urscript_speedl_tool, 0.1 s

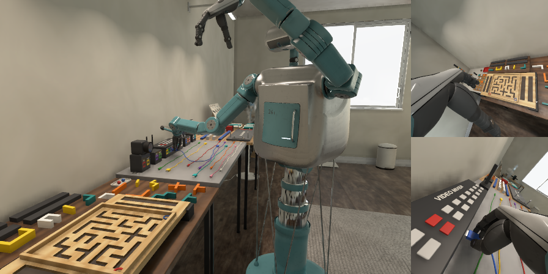R -201 389 1744, -20 97 10, 32 -3 95, 11, tips 14 33 124, 22 60 125, 4 58 124. L 28 -138 860, 0 100 0, 83 0 56, 96, tips 15 12 123, 21 -106 124, 4 -106 125. Base. Camera 436, 0 18 98, 100 0 0

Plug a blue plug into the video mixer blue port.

speedl(in_tool([0.005, 0.000, 0.002, 0.00, 0.00, 0.00]), a=5) # right
rq_move(254) # right
set_thumb([0.000, 0.000, 0.000]) # right
set_index([0.000, 0.000, 0.000]) # right
set_middle([0.000, 0.000, 0.000]) # right
speedl(in_tool([0.000, 0.000, 0.000, 0.00, 0.00, 0.00]), a=5) # left
rq_move(0) # left
set_thumb([0.000, 0.000, 0.000]) # left
set_index([0.000, 0.000, 0.000]) # left
set_middle([0.000, 0.000, 0.000]) # left
set_base([0.000, 0.000, 0.00])
